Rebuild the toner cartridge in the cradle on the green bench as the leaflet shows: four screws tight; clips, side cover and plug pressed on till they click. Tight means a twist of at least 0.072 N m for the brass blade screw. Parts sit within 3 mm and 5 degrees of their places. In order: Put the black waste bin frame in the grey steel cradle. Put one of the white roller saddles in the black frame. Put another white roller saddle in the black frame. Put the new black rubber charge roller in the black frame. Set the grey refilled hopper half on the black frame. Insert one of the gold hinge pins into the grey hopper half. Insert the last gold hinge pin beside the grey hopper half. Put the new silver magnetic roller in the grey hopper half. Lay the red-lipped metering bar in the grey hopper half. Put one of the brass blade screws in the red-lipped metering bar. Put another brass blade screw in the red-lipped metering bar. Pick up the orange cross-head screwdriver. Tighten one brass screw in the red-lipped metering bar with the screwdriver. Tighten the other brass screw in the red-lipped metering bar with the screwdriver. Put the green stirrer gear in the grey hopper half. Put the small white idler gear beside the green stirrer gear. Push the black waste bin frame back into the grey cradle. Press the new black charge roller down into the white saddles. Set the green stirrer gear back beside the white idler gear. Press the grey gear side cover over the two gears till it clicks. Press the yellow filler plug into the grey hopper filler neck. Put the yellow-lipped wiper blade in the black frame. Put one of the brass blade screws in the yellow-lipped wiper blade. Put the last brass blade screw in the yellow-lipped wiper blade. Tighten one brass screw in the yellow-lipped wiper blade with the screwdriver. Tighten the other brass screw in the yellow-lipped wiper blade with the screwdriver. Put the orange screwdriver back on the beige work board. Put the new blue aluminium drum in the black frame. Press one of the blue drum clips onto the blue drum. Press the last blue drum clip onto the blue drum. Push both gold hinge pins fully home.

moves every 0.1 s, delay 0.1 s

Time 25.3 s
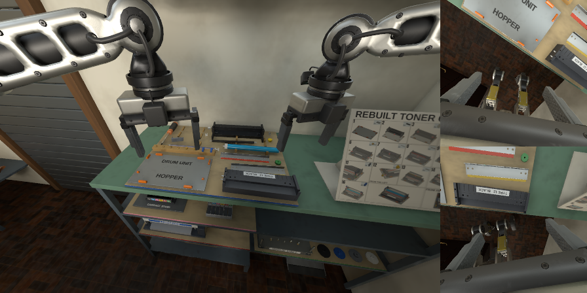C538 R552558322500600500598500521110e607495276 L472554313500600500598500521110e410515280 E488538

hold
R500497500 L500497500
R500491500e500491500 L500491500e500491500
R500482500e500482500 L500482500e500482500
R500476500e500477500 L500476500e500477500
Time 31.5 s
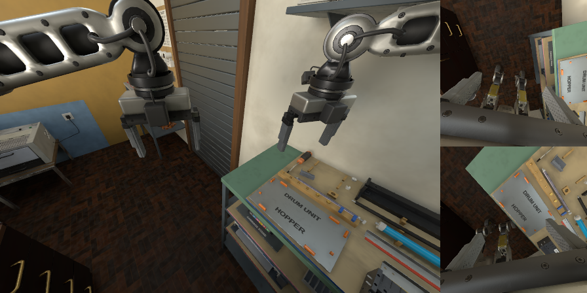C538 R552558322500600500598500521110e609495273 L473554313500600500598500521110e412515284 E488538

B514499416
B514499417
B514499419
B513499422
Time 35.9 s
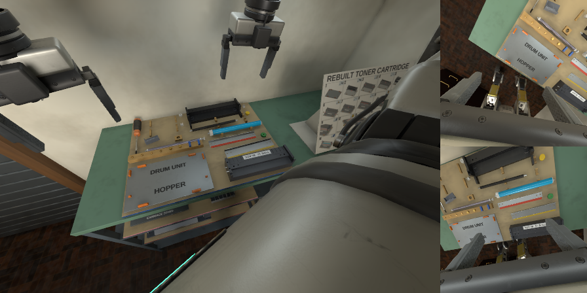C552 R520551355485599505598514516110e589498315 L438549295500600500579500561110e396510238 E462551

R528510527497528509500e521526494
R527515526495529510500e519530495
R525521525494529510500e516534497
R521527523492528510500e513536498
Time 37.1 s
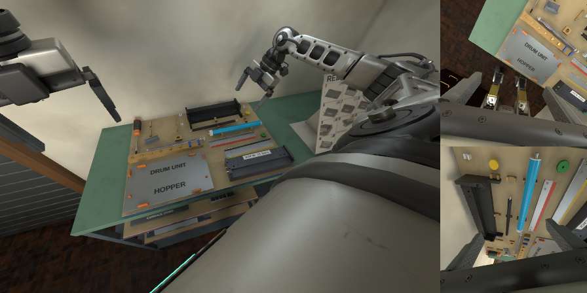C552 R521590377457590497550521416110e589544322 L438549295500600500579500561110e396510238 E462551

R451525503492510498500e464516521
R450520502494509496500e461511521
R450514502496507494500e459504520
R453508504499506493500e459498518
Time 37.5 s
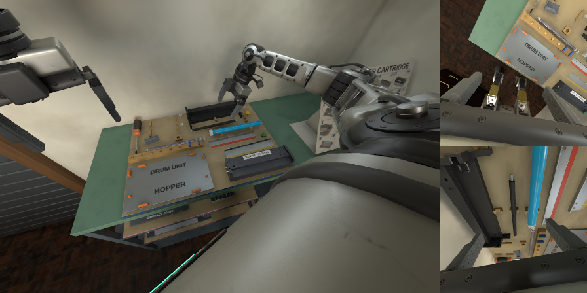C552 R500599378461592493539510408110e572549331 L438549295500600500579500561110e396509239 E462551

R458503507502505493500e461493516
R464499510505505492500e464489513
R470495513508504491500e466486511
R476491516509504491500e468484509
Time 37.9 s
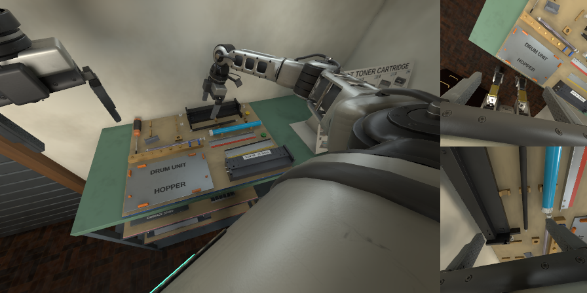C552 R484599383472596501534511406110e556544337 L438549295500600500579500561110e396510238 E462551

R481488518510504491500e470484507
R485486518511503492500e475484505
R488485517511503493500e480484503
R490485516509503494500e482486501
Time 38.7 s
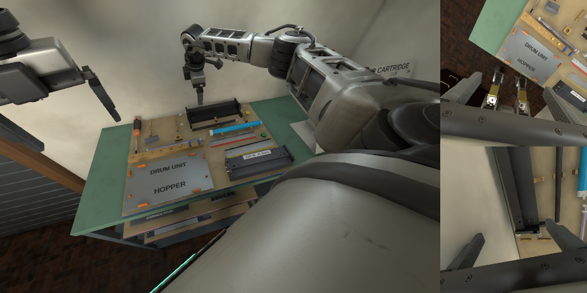C552 R475589394491596526529527408108e540533340 L438549295500600500579500561110e396509239 E462551

R498494504502500500500
hold
hold
R501496495
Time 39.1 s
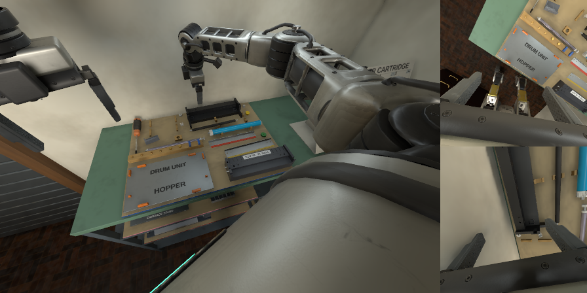C552 R475589394492596526529527408108e538533340 L438549295500600500579500561110e396509239 E462551

R504496485
R509499471
R511502465
R510502469
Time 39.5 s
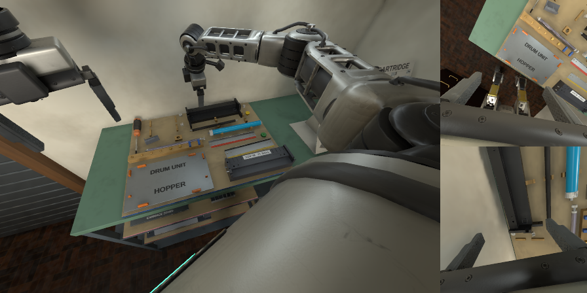C552 R478588384491596528529529409110e549532339 L438549295500600500579500561110e396509239 E462551

R506502478
R503501488
hold
hold
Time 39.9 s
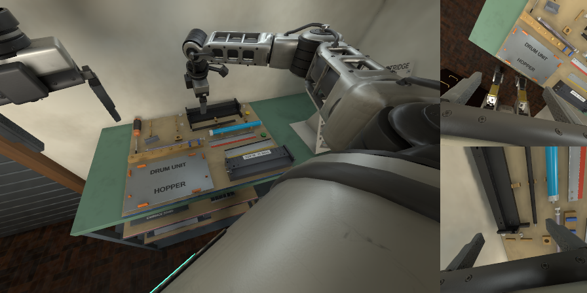C552 R480588378491596528529529409110e553532339 L438549295500600500579500561110e396509239 E462551

hold
B500500505
B500500516
B500500526
B500500525
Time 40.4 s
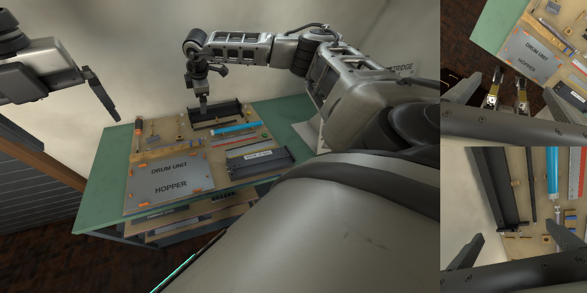C552 R479588378491596528529529409110e551532339 L438549295500600500579500561110e396509237 E462551

R499500500 B500500514
R501500500
hold
hold
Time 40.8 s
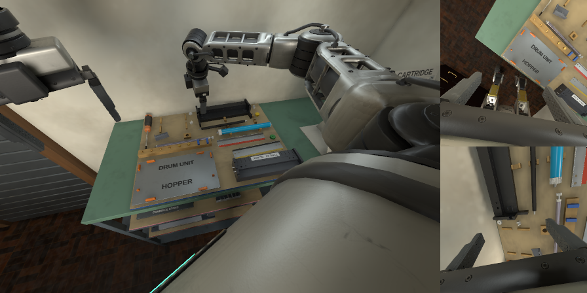C552 R480588378491596528529529409110e553532339 L438549295500600500579500561110e396509239 E462551

hold
R502505506500501500460
R505512513500501500460
R507520522500502500460
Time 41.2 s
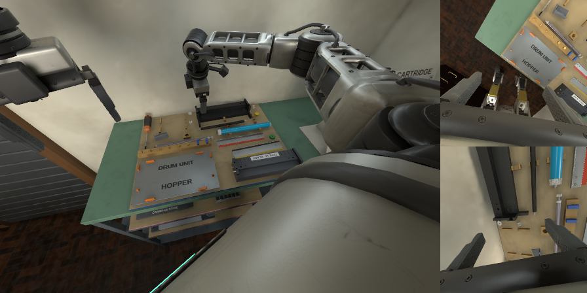C552 R480589380492596528528529409077e552533339 L438549295500600500579500561110e396509239 E462551

R509525529500503500469
R510528531500503500500
R510526530501502500500
R507520523501502500500
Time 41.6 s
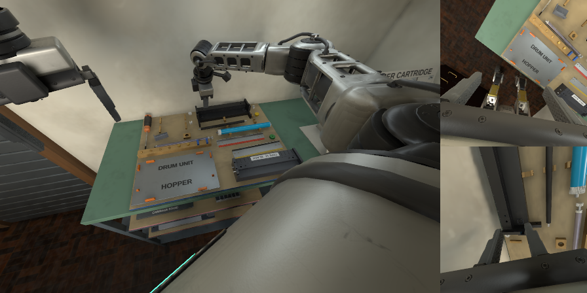C552 R484600392493596528525529407039e548538339 L438549295500600500579500561110e396509238 E462551

R505513515
R502506507
hold
hold
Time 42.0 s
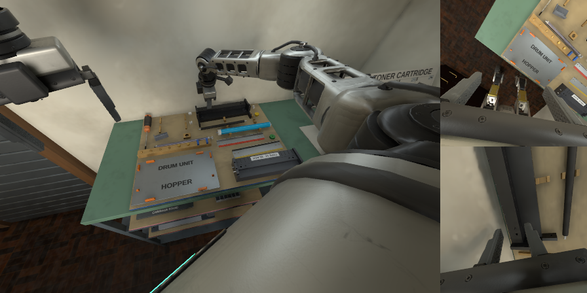C552 R486605397493596528524529407039e546540339 L438549295500600500579500561110e396509238 E462551

hold
R507504504
R514509507
R520514510
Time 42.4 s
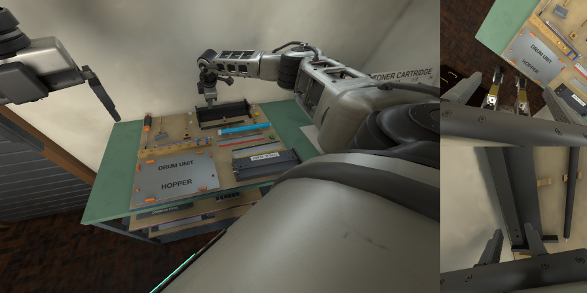C552 R489607399493596528524529407039e548540339 L438549295500600500579500561110e396509239 E462551

R521515511
R522515511
R521515510
R516513508
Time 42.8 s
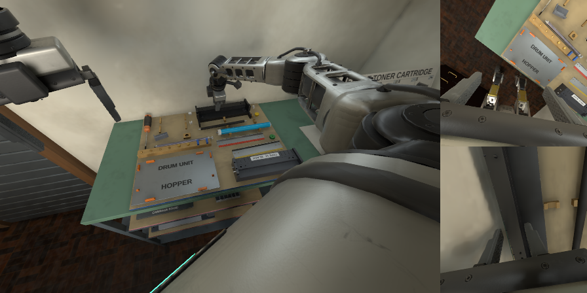C552 R498613403493596528524529407039e551543338 L438549295500600500579500561110e396509239 E462551

R509511505
R504506502
hold
hold
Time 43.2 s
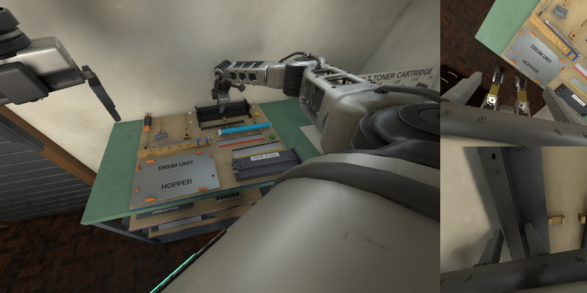C552 R500616404493596528524529407039e551544338 L438549295500600500579500561110e396509239 E462551

hold
R500500500500500500461
hold
hold
hold
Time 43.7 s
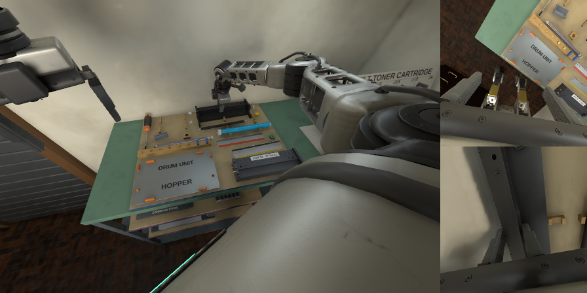C552 R500616404493596528524529407031e551544338 L438549295500600500579500561110e396509239 E462551

hold
hold
R500493499
R500486499
R500479498
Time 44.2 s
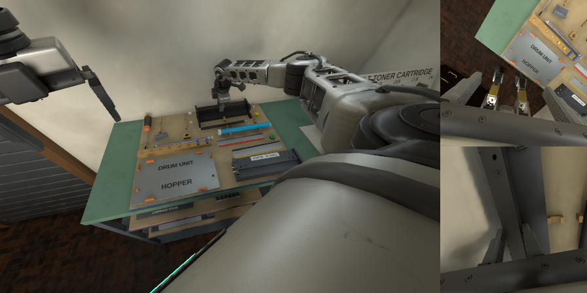C552 R500614404493596528524529407029e552543338 L438549295500600500579500561110e396509238 E462551

R501477498
R500478498
R501483498
R500490499
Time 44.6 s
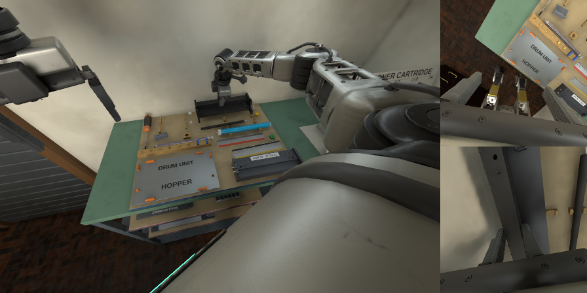C552 R501605403493596529524529407029e555540338 L438549295500600500579500561110e396509238 E462551

hold
hold
R495497492
R490495482500501500500
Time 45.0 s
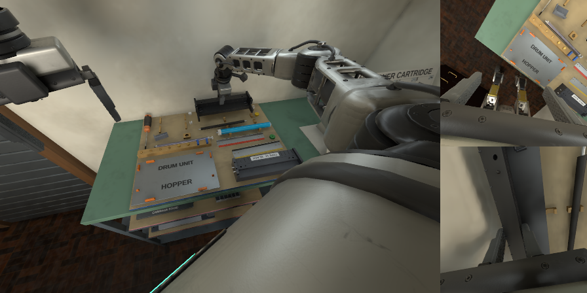C552 R500604402493596528523529407029e556539338 L438549295500600500579500561110e396509238 E462551

R483494470499501500500
R478493461
R473494454498500500500
R471496450
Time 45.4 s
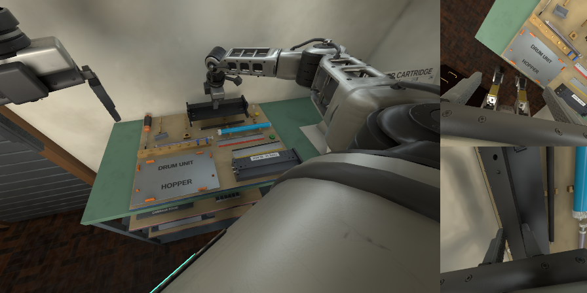C552 R491601386493596527522528407029e558538338 L438549295500600500579500561110e396509238 E462551

R469498448498500499500e490497502
R469500448498500499500
R470500448498501499500
R470500448498501500500
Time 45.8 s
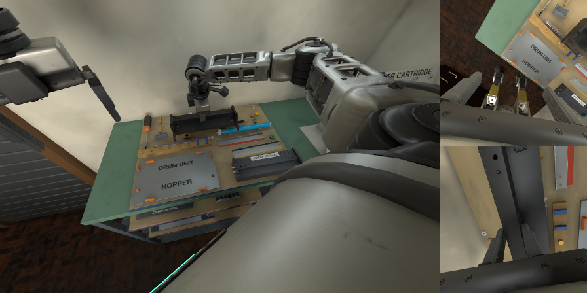C552 R478601364495597525522526406029e552538339 L438549295500600500579500561110e396509238 E462551

R469499448498500500500
R469499448498500500500
R470500448498500500500
R471501450498500500500
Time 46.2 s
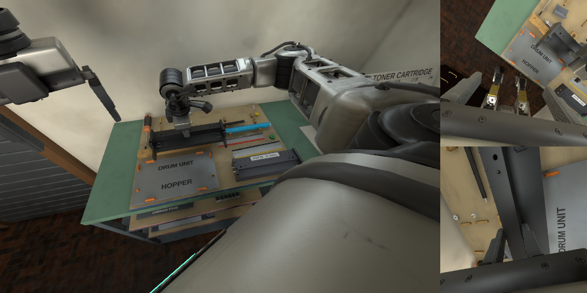C552 R465601342495597523521524405029e539540339 L438549295500600500579500561110e396509239 E462551

R474506455498500499500
R478511462e469506494
R487516477
R494516491
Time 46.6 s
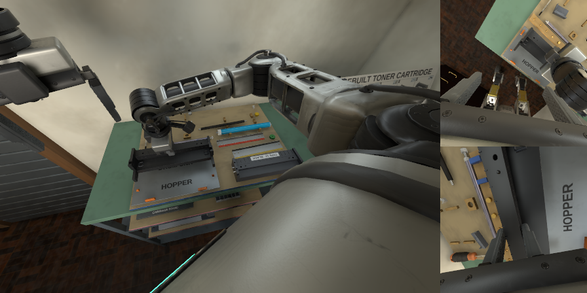C552 R456606326496598522522522405029e527543337 L438549295500600500579500561110e396509239 E462551

R499510499
R500503500
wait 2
R500500500
R500502500
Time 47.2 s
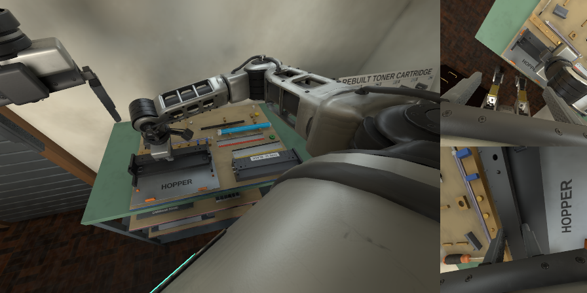C552 R456609326495598521522522405029e526545336 L438549295500600500579500561110e396510238 E462551

R500504500
R500505500
R500505500
R500505500
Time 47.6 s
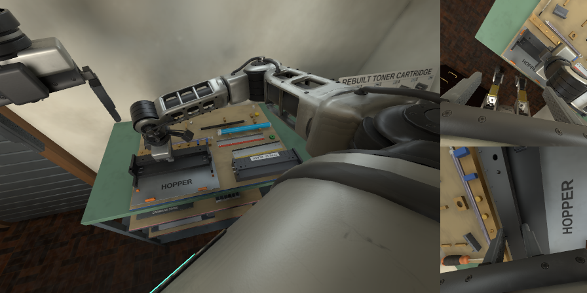C552 R455610326495598521522522405029e526546336 L438549295500600500579500561110e396510238 E462551

R500505500
R500505500
R500505500
R500507500
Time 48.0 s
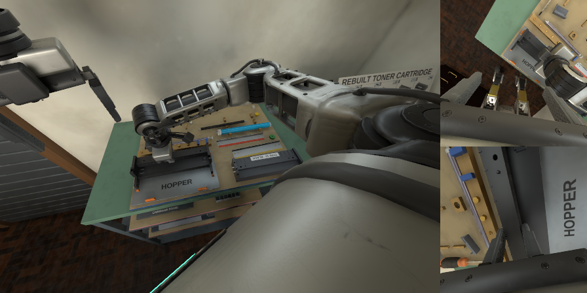C552 R455612326495598521521522405029e526547336 L438549295500600500579500561110e396510239 E462551

R499506500
R499500500500500500500
hold
hold
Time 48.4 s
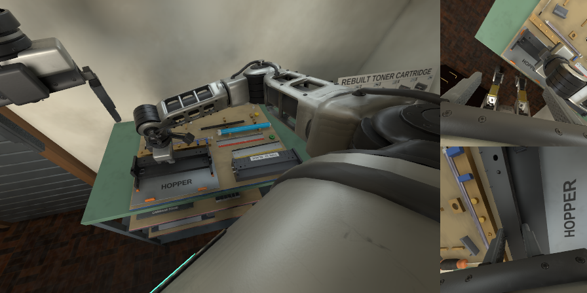C552 R456613326495598520521521404029e526547336 L438549295500600500579500561110e396510238 E462551

hold
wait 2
R499498500
R499496500501500499500
R499496500
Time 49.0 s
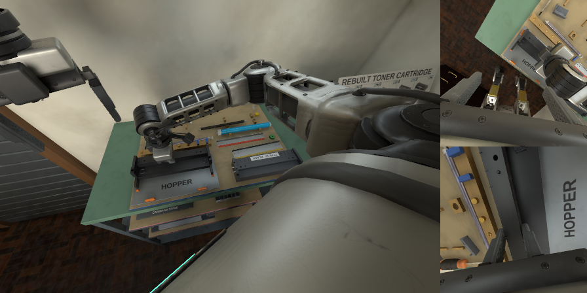C552 R456613326495598521521521404029e526547336 L438549295500600500579500561110e396509238 E462551

R500498500500499500500
hold
hold
hold
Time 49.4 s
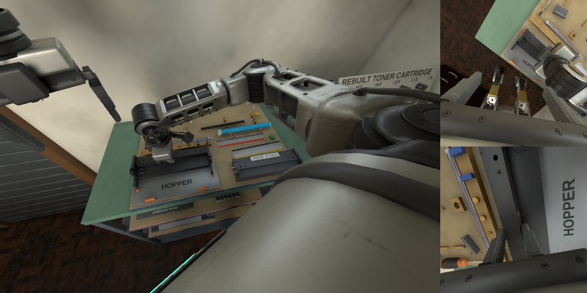C552 R455612326496598521521521405029e526547336 L438549295500600500579500561110e396509238 E462551

R500499500501499499500
R500499499501499498500
R499501499
R500504499500500499500
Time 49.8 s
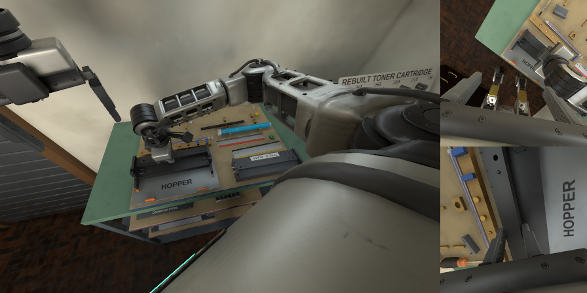C552 R455612326497598522522522405029e525546335 L438549295500600500579500561110e396509238 E462551

R500506500
R500507500
R500500500500500500500
hold
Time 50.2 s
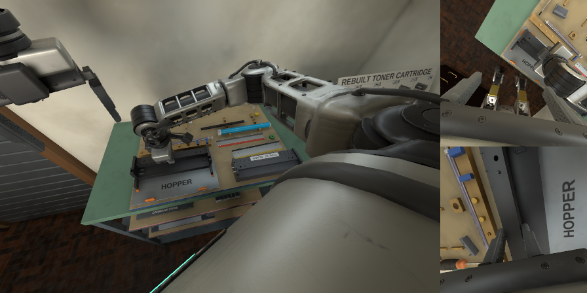C552 R455613326497598521521521405029e525547335 L438549295500600500579500561110e396510239 E462551

R499499500
hold
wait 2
R499498500501499499500
R499496500
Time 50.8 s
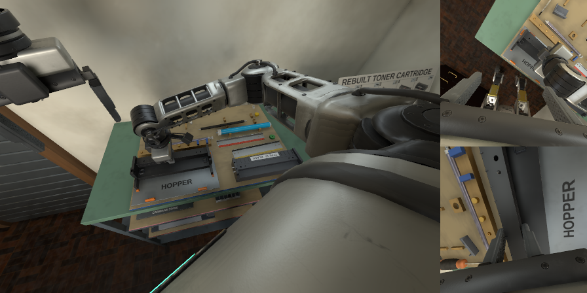C552 R455612325498598522522522405029e525547335 L438549295500600500579500561110e396509238 E462551

R500497500500499500500
hold
hold
hold
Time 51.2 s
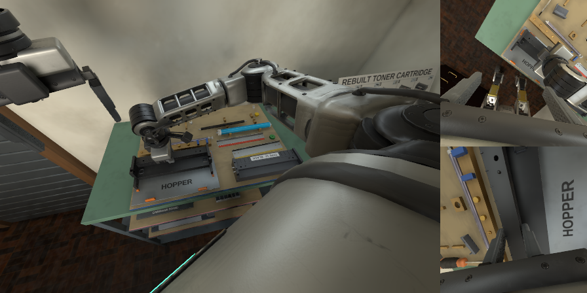C552 R455612325498598522522521405029e525546335 L438549295500600500579500561110e396509239 E462551

hold
R499499501500500499500
R499499502500500498500
R499501502
R500504501
R500506500
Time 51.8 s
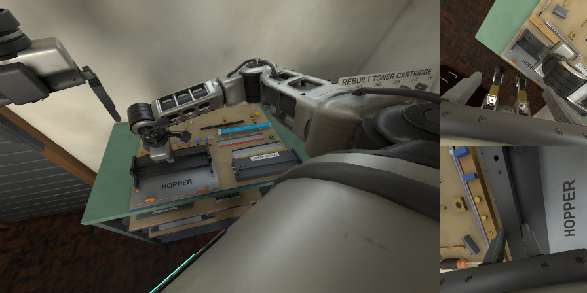C552 R455612326499598522522521405029e524546335 L438549295500600500579500561110e396509239 E462551

R500509500500500500500
R500500500
hold
hold
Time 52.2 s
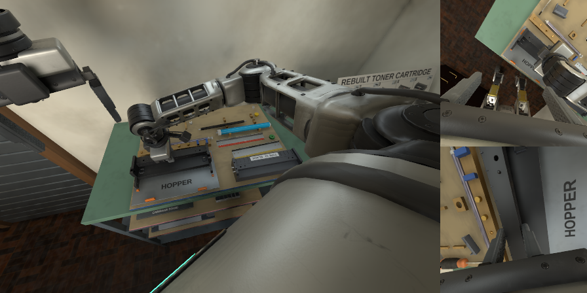C552 R455612326500598522523521405029e524546335 L438549295500600500579500561110e396510238 E462551

hold
hold
hold
R500498499
R500496499
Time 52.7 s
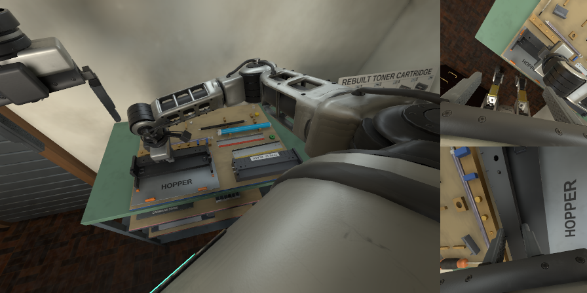C552 R455612326500598522523521405029e524546335 L438549295500600500579500561110e396509238 E462551

hold
hold
hold
R501499500
R503500500500501499500
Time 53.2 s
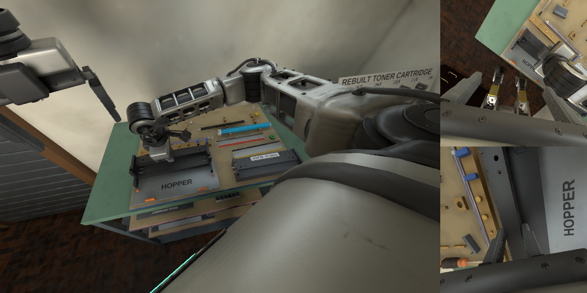C552 R455611326499598522522521405029e524546335 L438549295500600500579500561110e396509238 E462551

R503502500
R501504500499501500500
R500505500
R500505500
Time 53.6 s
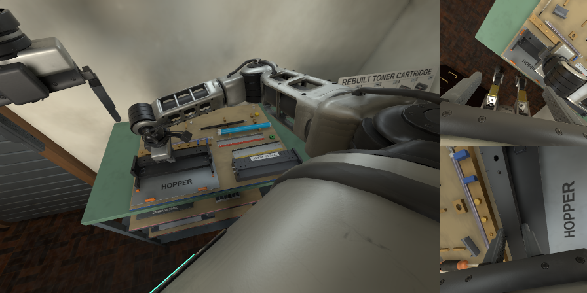C552 R456612326500598521521520404029e524546335 L438549295500600500579500561110e396509239 E462551

R501506500
R501506501
hold
hold
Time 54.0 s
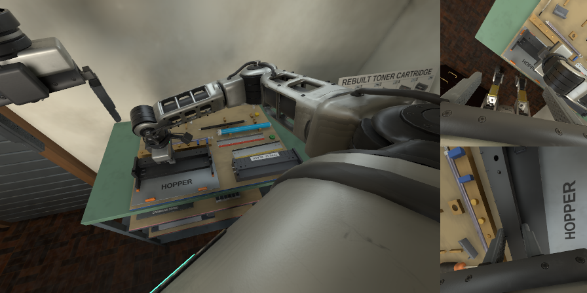C552 R456614326500598520521519404029e524547335 L438549295500600500579500561110e396509239 E462551

hold
R500500500500500500500
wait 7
R500500500500500500513
hold
hold
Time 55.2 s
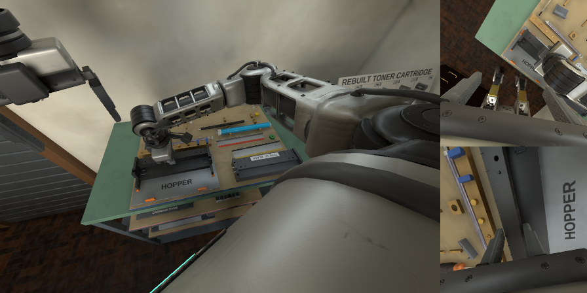C552 R456614326500598520522519404042e524547335 L438549295500600500579500561110e396509239 E462551

hold
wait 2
R500491500501500500500
R502482502
R508477507501497499500
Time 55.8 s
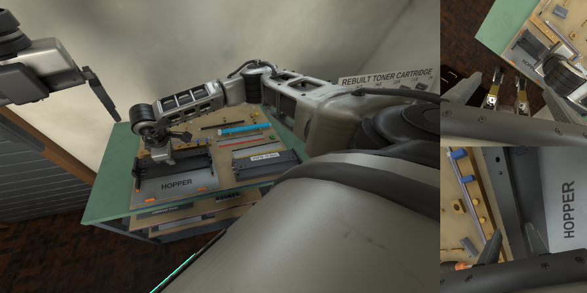C552 R456610326500598521521520404042e525546336 L438549295500600500579500561110e396509239 E462551

R516479515501493498500
R527488527500489498500
R538499537499485497484
R544504541500482496500
